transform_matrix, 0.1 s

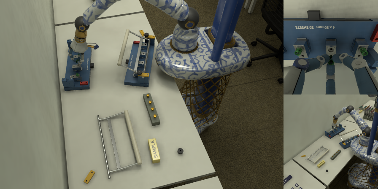R 658 -89 102, 27 -4 -96, 61 78 14, 9, tips 0 -11 146, 11 6 146, -12 6 146. Base. Camera 575 1054 1158, -15 -60 -78, -97 25 0
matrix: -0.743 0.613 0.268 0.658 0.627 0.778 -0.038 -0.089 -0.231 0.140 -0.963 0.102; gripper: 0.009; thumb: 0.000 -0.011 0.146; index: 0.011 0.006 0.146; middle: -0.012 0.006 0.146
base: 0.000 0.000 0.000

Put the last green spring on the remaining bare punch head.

matrix: -0.739 0.618 0.270 0.658 0.632 0.774 -0.043 -0.089 -0.236 0.139 -0.962 0.101; gripper: 0.000; thumb: 0.000 -0.004 0.142; index: 0.000 0.000 0.140; middle: 0.000 0.000 0.140
